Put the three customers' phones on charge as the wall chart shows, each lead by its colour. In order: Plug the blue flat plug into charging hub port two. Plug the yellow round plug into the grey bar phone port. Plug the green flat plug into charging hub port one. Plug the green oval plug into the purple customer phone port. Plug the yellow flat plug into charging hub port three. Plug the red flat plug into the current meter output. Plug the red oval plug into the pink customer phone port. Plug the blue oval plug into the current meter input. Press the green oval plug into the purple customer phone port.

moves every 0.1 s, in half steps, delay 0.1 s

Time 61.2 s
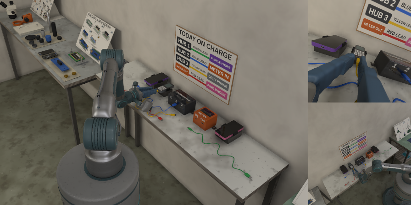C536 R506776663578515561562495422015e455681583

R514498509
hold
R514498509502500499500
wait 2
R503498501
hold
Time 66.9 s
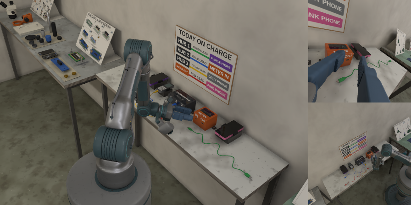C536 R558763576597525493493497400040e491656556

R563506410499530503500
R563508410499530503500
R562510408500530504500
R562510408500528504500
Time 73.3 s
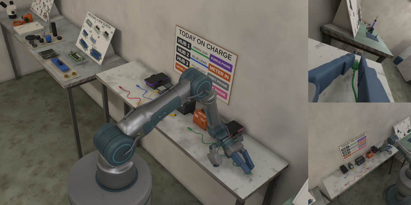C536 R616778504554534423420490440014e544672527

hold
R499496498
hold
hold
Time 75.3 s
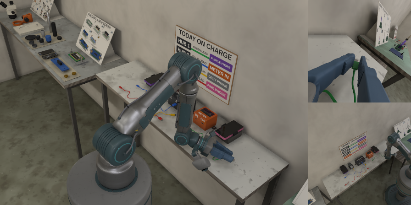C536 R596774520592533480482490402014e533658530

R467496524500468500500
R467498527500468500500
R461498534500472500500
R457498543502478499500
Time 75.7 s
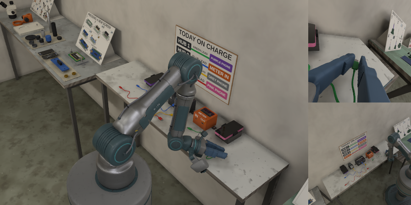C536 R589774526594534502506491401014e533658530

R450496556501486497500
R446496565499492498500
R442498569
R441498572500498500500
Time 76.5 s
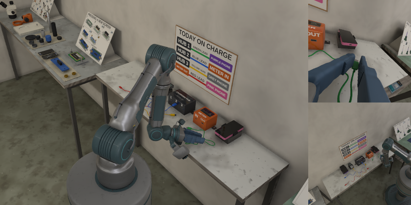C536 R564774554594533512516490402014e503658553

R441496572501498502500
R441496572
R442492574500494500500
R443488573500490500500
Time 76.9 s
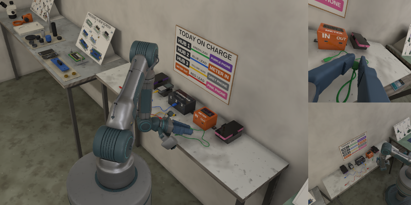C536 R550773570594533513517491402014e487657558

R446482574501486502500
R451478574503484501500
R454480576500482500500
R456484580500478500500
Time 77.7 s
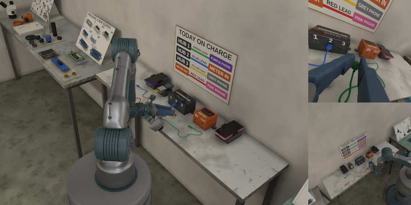C536 R529769604587533536541490409014e471656559

R467510587501478502500
R471516586500478500500
R475518577500480500500
R478518566503482501500
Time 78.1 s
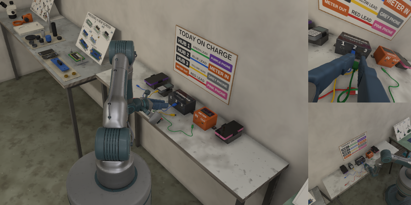C536 R521772623581533549554490417014e468661562

R485514549503486501500
R491510530500492500500
R495502512500496500500
hold
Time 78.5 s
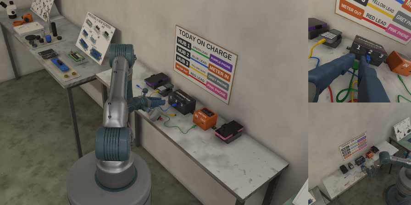C536 R518775633577533555561490421014e468665564

hold
hold
R504500500
R509500504
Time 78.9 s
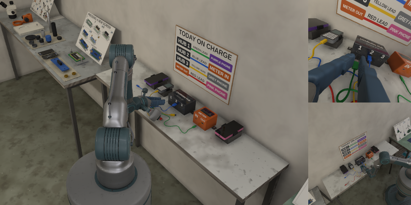C536 R518775633576533556561491422014e468665564

R517502507500498500500
R523502510
R525500514
R525500516
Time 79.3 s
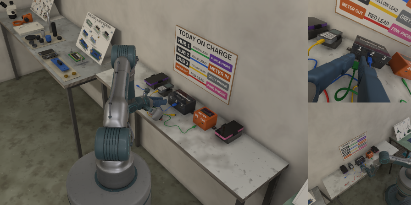C536 R522776636576533556562491422014e472666565

R521498514
R518498509
R512496505
R506496503
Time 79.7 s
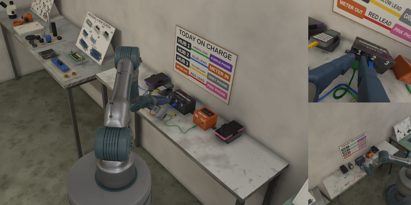C536 R527776639576533556562490422014e475668565

hold
hold
hold
R500496500
R503496501
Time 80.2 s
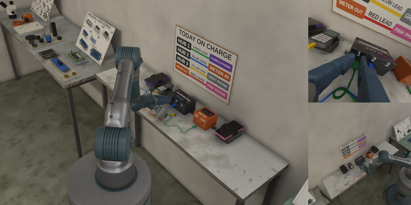C536 R527776640576533556562491422014e475668565

R505496502
R506496503
R506496503
R506498503
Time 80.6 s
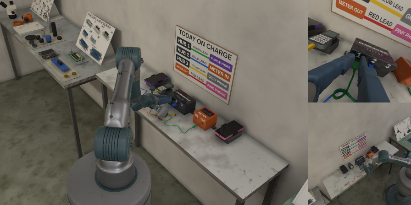C536 R528776640576533556562490422014e476668565

R506498503
hold
R506498503
hold
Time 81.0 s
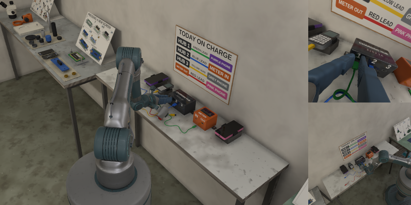C536 R529776641576533556562490422014e476668565

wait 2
R508496503503500496500
R510496506505500493500
R512494505510502488500
R513492507510502485500
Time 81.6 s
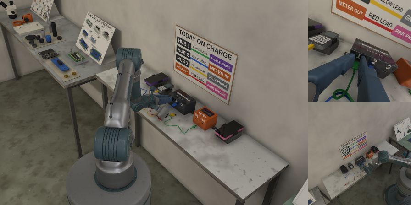C536 R529776641577528557562490422014e476671566

R513490507510500485500
R513490507511500487500
R513488507511500487500
R513488507511502487500
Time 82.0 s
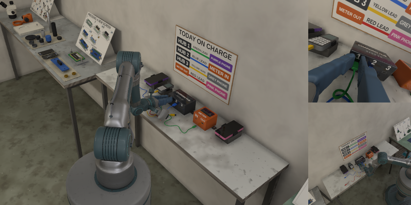C536 R529776641579518559561490422014e476676568

R514488509510502488500
R514488509
hold
R515492508
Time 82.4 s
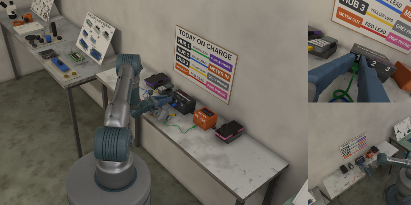C536 R530775641580513559561490421014e475679569

R516492509
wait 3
R504496500502500499500
R505492502
R507492501504502498500
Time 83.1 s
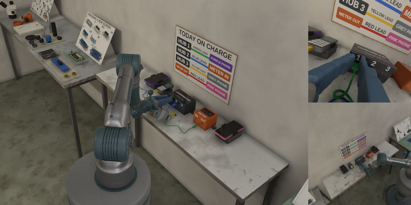C536 R530775641579513560561490421014e475678569

R507492501504502498514
R506492499
hold
R503490496
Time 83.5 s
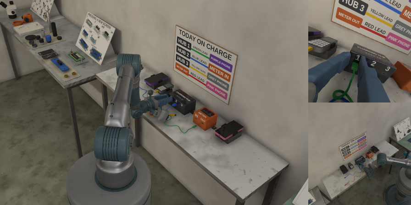C536 R530775641580512559560490421028e475679569

R499486494
R492476489
R483468484
R471458479
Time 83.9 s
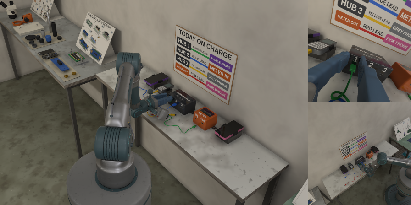C536 R528771640580511559560491421028e474675568

R463450472
R458450468
R459456470
R467468477
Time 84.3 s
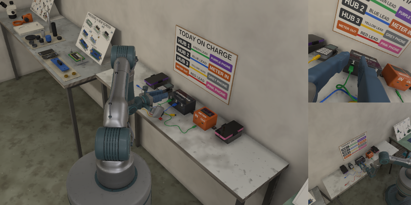C536 R520761633580511559560491421028e468664564

R478480484
R489490492
hold
hold
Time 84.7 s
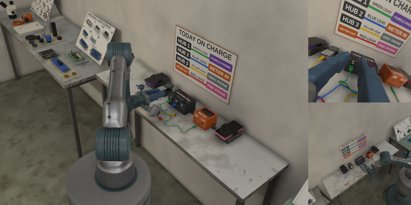C536 R517759632580511559560491421028e466662563

R508496489498500501512
R518492479
R536490465497500504500
R548490454495500507500
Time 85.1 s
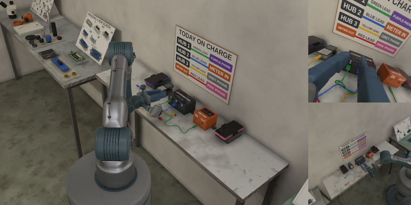C536 R522758628580513559560490421040e469659561

R559494444493500508500
R563496440492500506500
R565502439493502508500
R564506441495502507500
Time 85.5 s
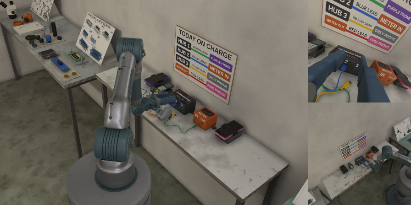C536 R536758616579521558561489421040e481653556

R564510441495502507500
R565514439493500508500
R564518437493500508500
R565524439493502508500
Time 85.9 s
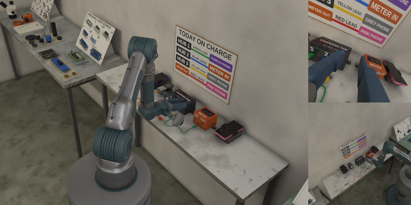C536 R550762604577529557561489422040e495650551

R561526443492502506500
R554526449494500505500
R538520460496500505500
R523514474497502504500
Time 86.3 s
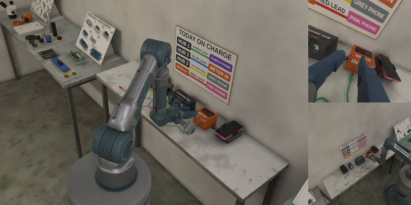C536 R563768594576535555562488422040e507652547

R510504488
hold
R500496496500500500500
hold
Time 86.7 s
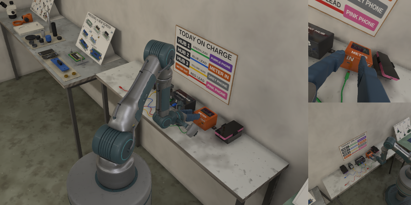C536 R564769593576535554561488422040e508652546

hold
R497504499
R496514500500502500484
R495526503500506500500
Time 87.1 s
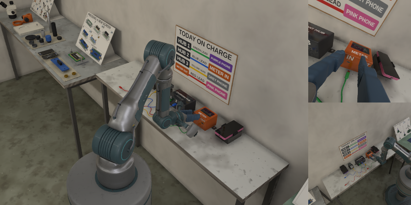C536 R564771593576536554561488422040e508654547

R495534503500508500500
R496540502
R497540499500504500495
R500532500
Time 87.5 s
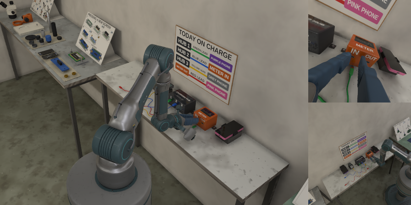C536 R563779594579536550557488419019e508662552

R500522500
R501514497
R501506497
hold
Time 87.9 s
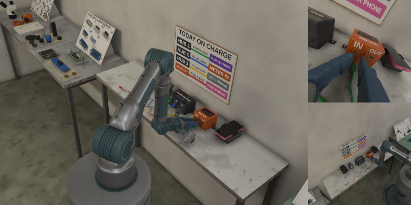C536 R564783594579536550557488419019e509666554

R498498496
R498498496
hold
hold
R499500498
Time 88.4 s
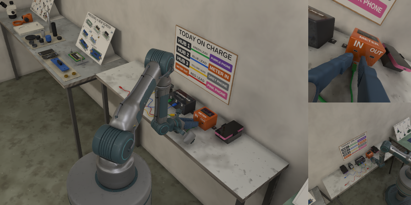C536 R564784594579536550557488419019e509666554

R499502498
R499502498
R499502498
hold
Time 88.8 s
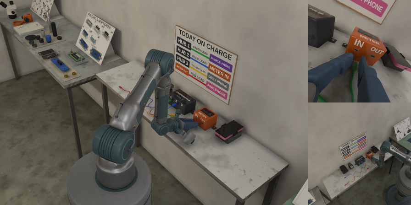C536 R564785594579536550557488419019e509667555

R499500498
R499502498
hold
R498500496
